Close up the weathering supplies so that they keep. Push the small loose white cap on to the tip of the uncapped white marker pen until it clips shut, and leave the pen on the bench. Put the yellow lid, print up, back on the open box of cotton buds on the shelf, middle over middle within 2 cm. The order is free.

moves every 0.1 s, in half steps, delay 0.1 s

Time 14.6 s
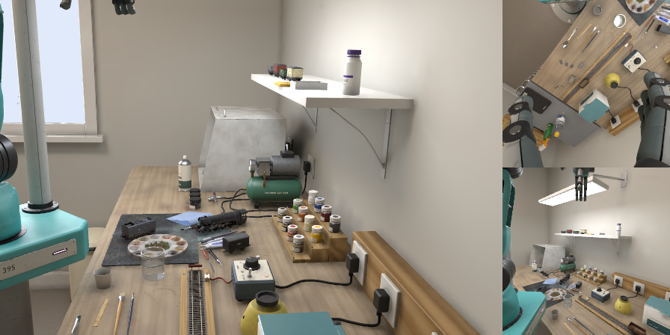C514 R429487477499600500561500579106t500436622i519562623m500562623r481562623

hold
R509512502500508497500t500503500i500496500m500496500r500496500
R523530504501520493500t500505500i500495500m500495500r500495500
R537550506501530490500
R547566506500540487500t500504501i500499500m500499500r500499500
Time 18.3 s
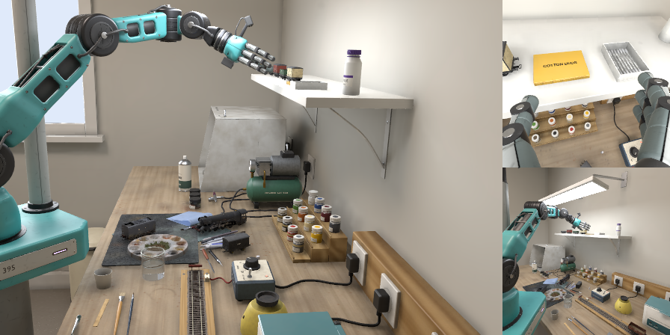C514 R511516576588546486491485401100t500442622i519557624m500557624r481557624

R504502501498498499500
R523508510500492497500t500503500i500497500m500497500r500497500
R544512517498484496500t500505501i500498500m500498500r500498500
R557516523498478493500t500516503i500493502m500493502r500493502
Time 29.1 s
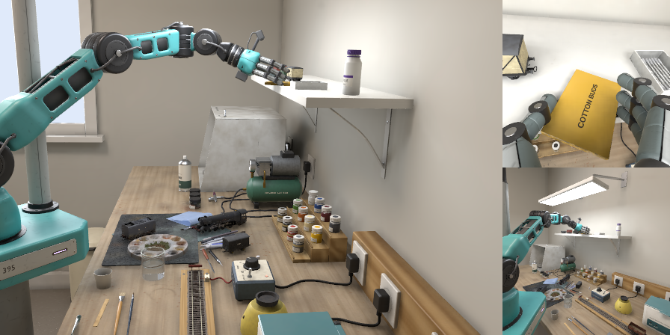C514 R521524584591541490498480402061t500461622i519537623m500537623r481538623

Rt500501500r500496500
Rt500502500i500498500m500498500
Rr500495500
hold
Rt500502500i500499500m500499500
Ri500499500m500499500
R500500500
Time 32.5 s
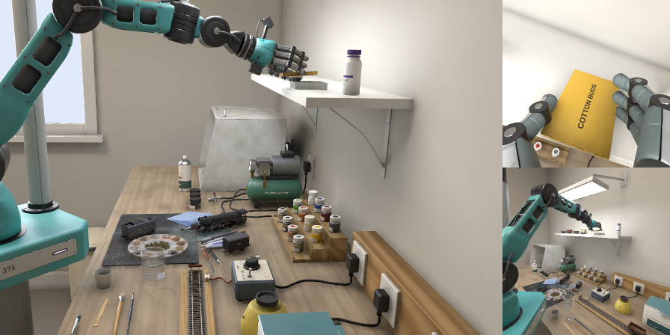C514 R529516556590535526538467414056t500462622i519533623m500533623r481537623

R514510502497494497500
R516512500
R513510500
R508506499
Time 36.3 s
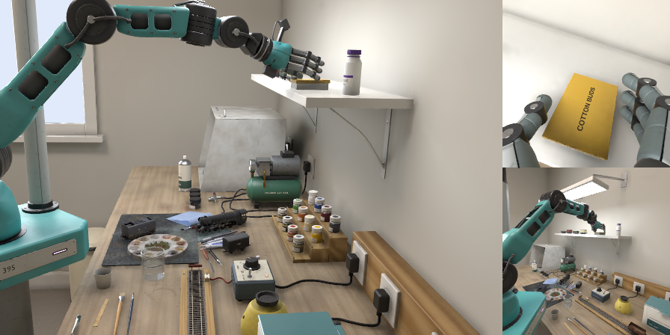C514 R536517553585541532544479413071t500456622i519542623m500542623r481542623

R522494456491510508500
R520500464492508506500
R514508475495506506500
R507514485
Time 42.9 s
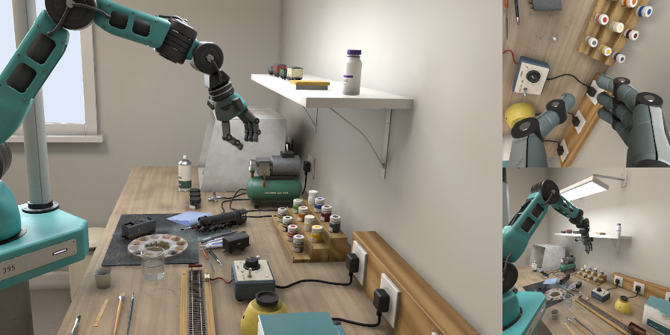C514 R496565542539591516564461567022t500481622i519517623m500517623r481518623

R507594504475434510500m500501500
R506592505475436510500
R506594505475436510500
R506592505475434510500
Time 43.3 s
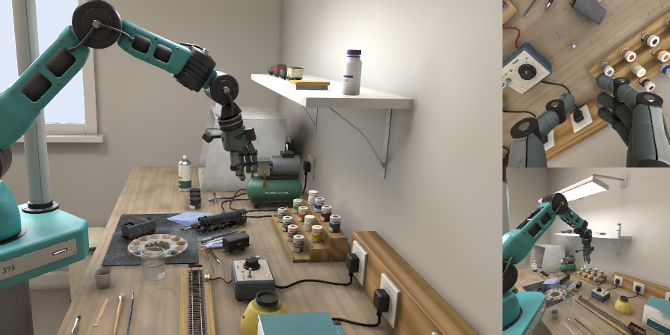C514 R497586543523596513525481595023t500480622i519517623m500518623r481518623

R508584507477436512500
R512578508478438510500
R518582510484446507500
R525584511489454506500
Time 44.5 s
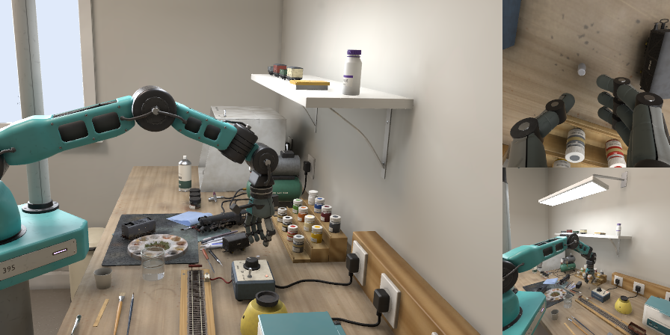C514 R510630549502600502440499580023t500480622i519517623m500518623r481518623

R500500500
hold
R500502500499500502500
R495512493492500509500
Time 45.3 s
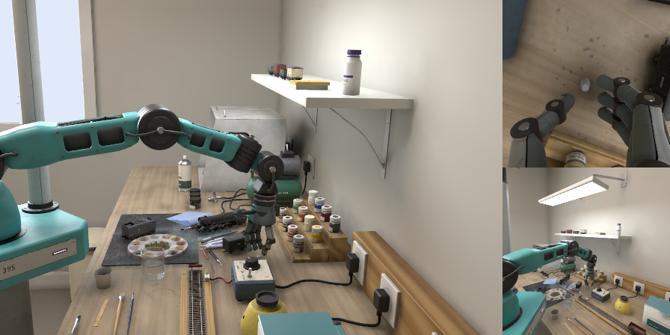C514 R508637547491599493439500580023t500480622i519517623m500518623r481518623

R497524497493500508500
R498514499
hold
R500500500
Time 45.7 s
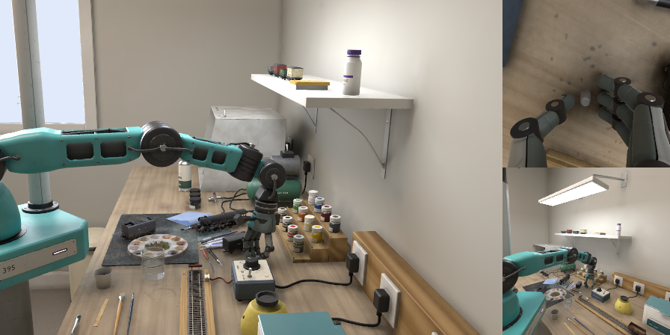C514 R508640546488599490439500580023t500480622i519518623m500518623r481518623

hold
Rt500502500i500499500m500499500r500499500
Rt500505500i500496500m500496500r500496500
hold
Rt500505500i500496500m500496500r500496500
Rt500505500i500496500m500496500r500496500
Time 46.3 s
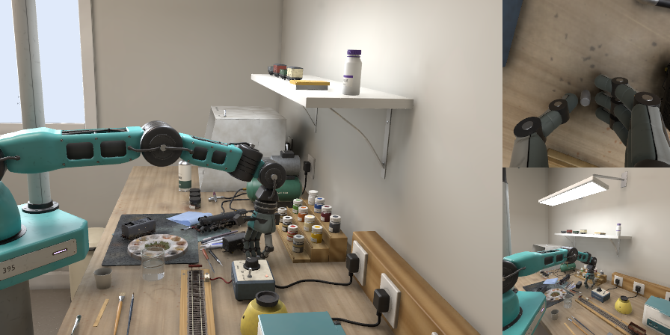C514 R508640546488599490439500580015t500485622i519515623m500515623r481514623

Rt500505500i500496500m500496500r500496500
Rt500502500i500498500m500498500r500498500
Rt500503499
hold
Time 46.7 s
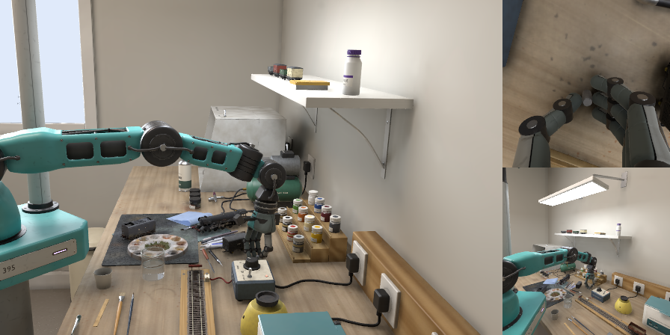C514 R508640546488599490439500580010t500488622i519512623m500513623r481511623

Rt500503499i500499500m500497500r500499500
Rm500497499
hold
Ri500499500r500499500
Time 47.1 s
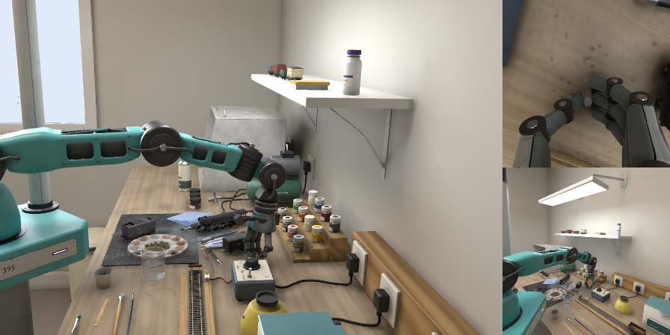C514 R508640546488599490439500580009t500489621i519511623m500513623r481511623

R500500500501500498500m500497499
R497498497505500494500
R492494493510500488500
R484494491517500480500
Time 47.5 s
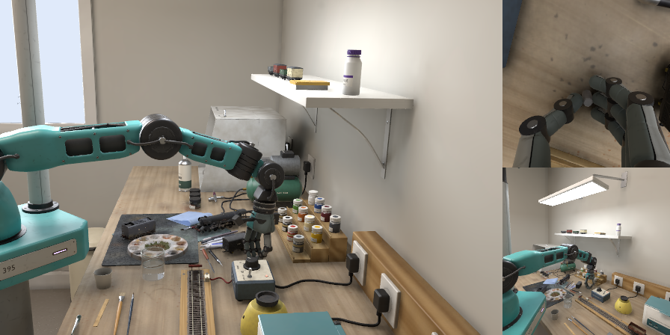C514 R507639546492600494439500580009t500489621i519510623m500513623r481510623

R478494489519500474500
R472494487521500473500
R468498485521500473500
R467500483521500473500
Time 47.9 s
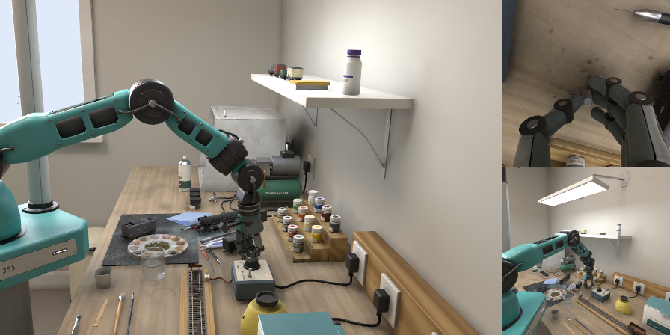C514 R502638543512599509440500580009t500489621i519510623m500513623r481510623

R468500485521498473500
R471502485521498476500
R474504488520500477500
R478506489518500476500
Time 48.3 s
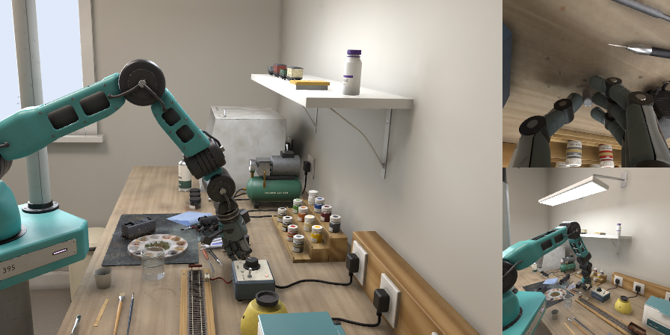C514 R495639540531592524439499579009t500489621i519510623m500513623r481510623

R484506491515500479500
R488506492512500484500
R491506495509500489500
R495504496505500494500
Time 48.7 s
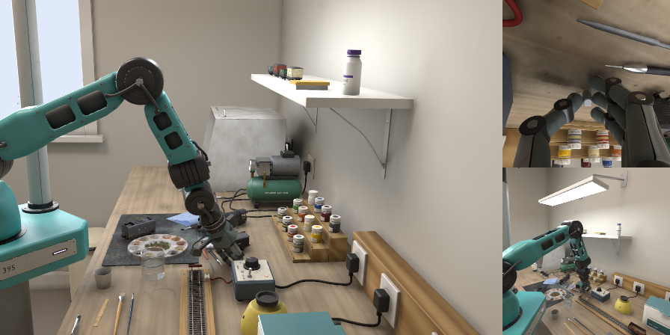C514 R492639539542585533439500579009t500489621i519509622m500513623r481510623

R498504499
hold
Rm500496499
R500500500500500500500
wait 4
Rt500501500m500499500
Rt500499500m500501500
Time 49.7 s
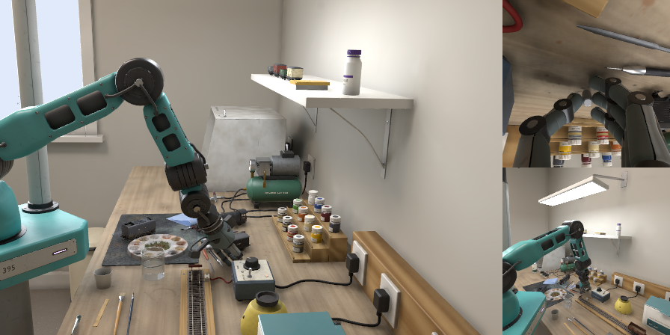C514 R492639539543584533439500579009t500489622i519510623m500513624r481510623

Ri500501500r500501500
Rt500499500i500502500m500501500r500502500
Rt500499500m500501500
Rt500497500i500504500m500502500r500503500
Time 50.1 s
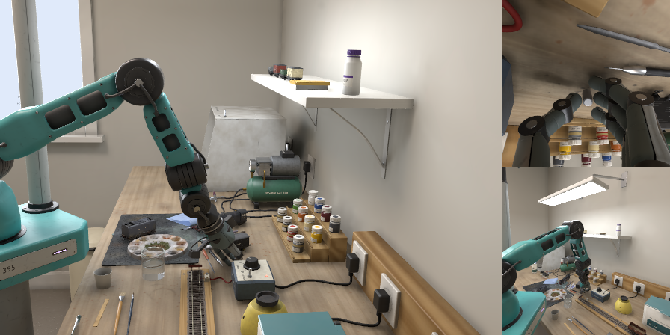C514 R492639539543584533439500579012t500487622i519510622m500514624r481511623

Rt500495500i500506500m500504500r500505500
Rt500496500i500507501m500503500r500504500
Ri500505501
hold
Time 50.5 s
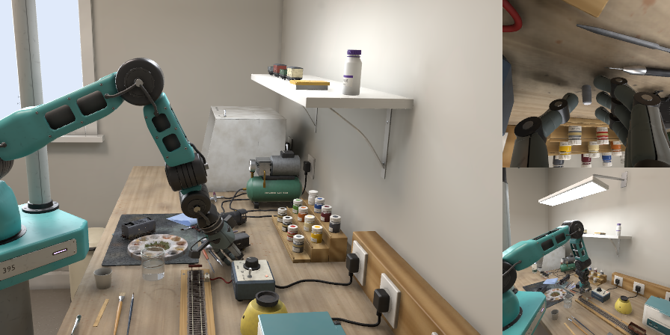C514 R492639539543584533439500579019t500483622i519515622m500517624r481515623

hold
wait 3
R500494500495500506500
R502484501488500514500
R503472503485500521500i500501500
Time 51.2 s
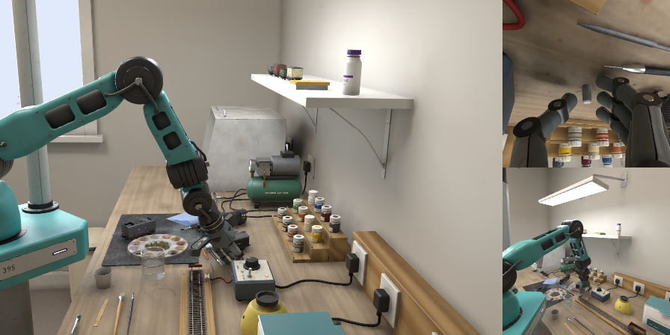C514 R492638539539587530439500579020t500483622i519517623m500517624r481516623

R503464503479500527500t500499500i500499500
R505452504473500535500i500499500r500501500
R503446505469502542500
R502448528472504539500m500499499
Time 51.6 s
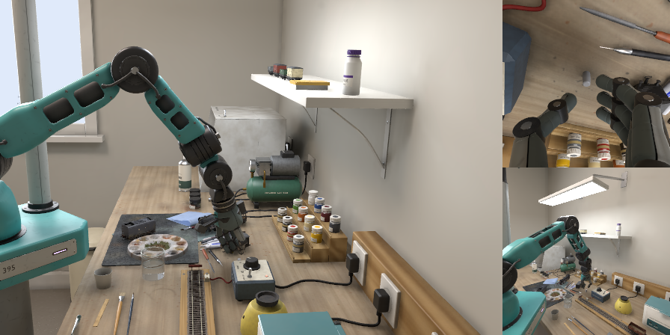C514 R493628539516598512439500580020t500482622i519517623m500517624r481516623

R500458558477506533500
R498474588485508521500
R497490608494512510500
R497500608499512502500
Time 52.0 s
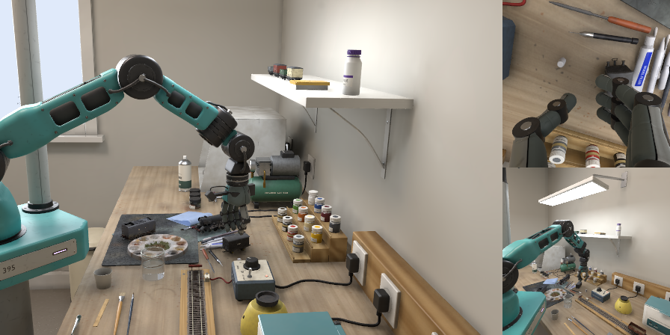C514 R493622557499600500445500583019t500482622i519516623m500516623r481517623

R498502601500510500500
R497502590500510500500
R497504580501510498500
R499514562501508498500
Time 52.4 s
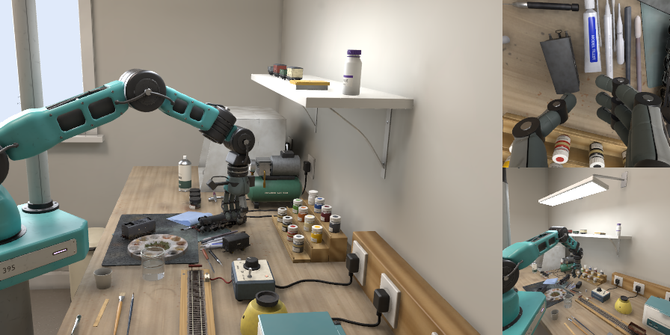C514 R492622577500600500452500587019t500482622i519516623m500516623r481517623

R499526547
R499532528
R501532511
R500522503
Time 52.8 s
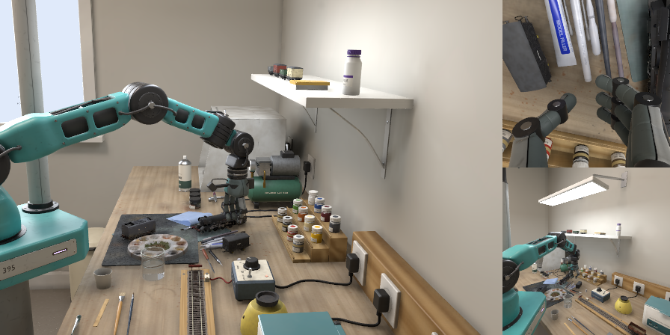C514 R492629584500600500453500588019t500482622i519516623m500516623r481517623

hold
hold
hold
R505480485t500498500i500502500m500502500r500501500
R507464467
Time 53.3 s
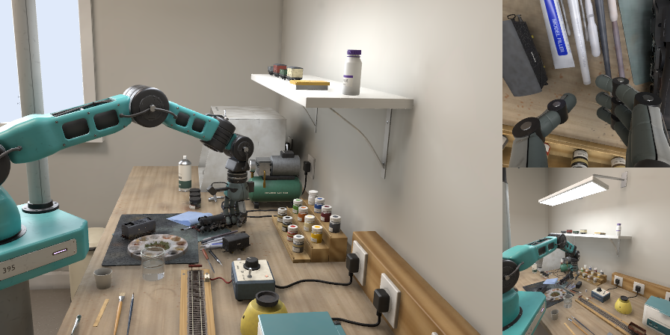C514 R492629584500600500453500588019t500482622i519517623m500516623r481517623

R513466442498496506500r500501500
R517482422494490510500
R521492408494486510500
R521498405492486512500
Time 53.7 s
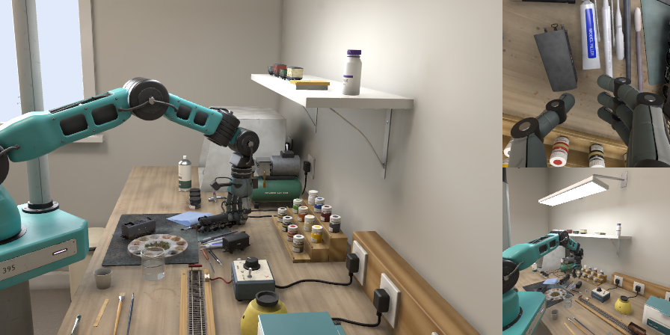C514 R495623570496600497448500586023t500480622i519518623m500518623r481518623

R520502412492486512500
R517506422494488510500
R514514435495492506500
R510524451497496503500
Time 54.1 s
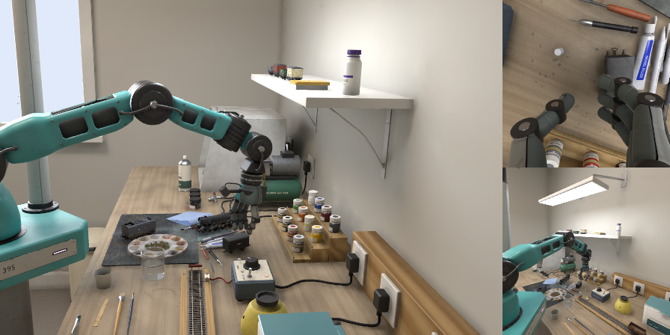C514 R499624551488599492441499580023t500480622i519518623m500518623r481518623

R507530467
R505528478
R502516491
hold
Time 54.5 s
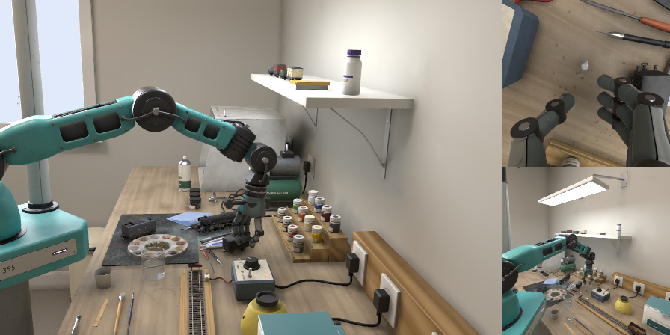C514 R501630544487599491440499580023t500480622i519518623m500518623r481518623

R500500500
hold
R498502499499500502500
R487512494493500508500
R474524488488498514500
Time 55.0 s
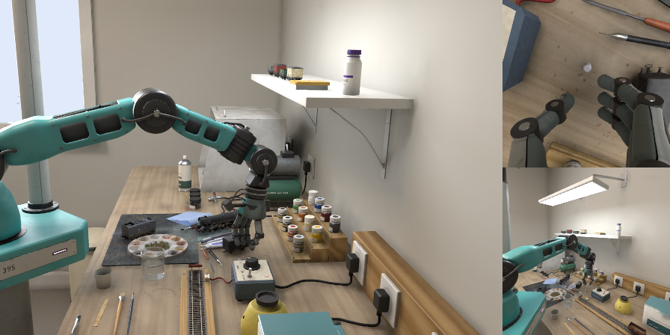C514 R499631544485598489440499580023t500480622i519518623m500518623r481518623

R474530488487500515500
R482532490488500514500
R490530494491500511500
R495524496495500506500
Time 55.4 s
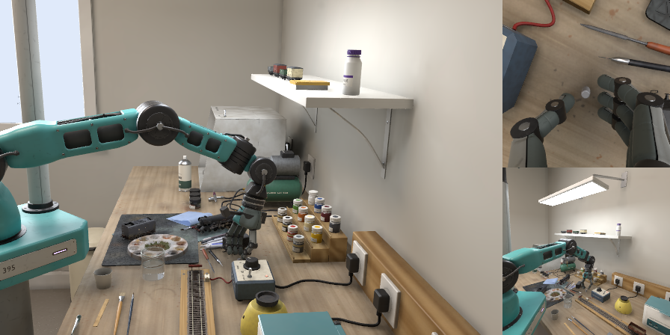C514 R495637541475595481439500579023t500480622i519518623m500518623r481518623

R497514497
hold
R500500500
hold
Rt500502500i500498500m500499500r500499500
Rt500505500i500495500m500496500r500495500
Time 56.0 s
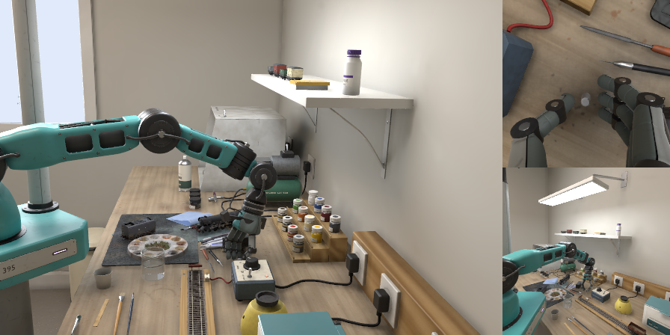C514 R495639541474595480439500579023t500480622i519518623m500518623r481518623

Rt500505500
Rt500505500i500495500m500496500r500495500
Rt500505500i500495500m500496500r500495500
Rt500505500i500495500m500496500r500496500
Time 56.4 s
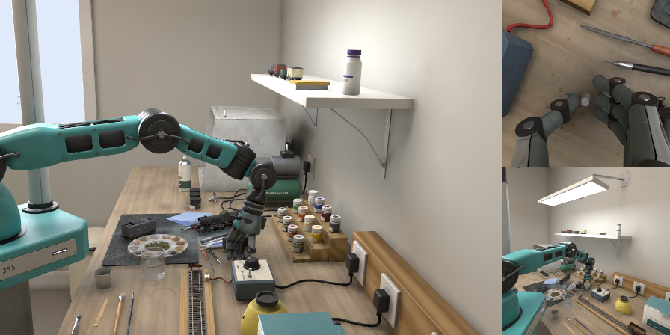C514 R495639541474595480439500579013t500486622i519512623m500513623r481512623

Rt500502500i500499500m500498500r500499500
Rt500504498i500498499r500498499
Rm500499499
Rt500503499m500498500
